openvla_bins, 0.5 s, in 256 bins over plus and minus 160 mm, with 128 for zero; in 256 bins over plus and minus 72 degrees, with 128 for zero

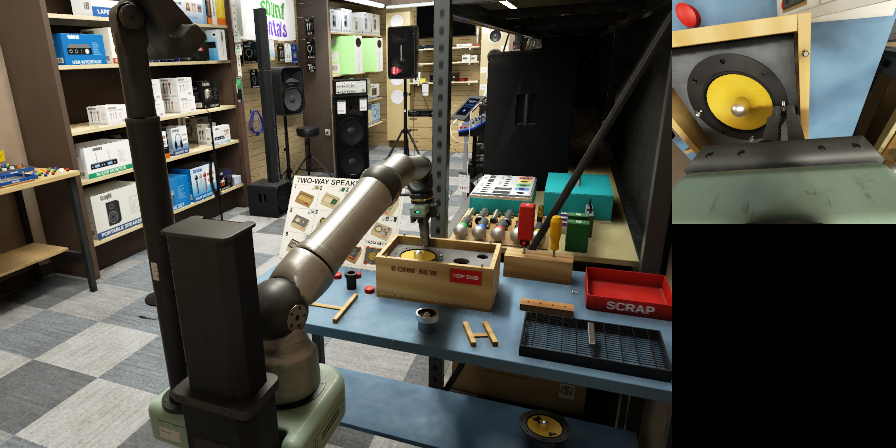R 271 50 1537, 14 96 26, 40 -30 87, 8. Base. Camera 655, -4 -95 -31

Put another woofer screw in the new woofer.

128 132 129 128 128 128 13 128 128 128
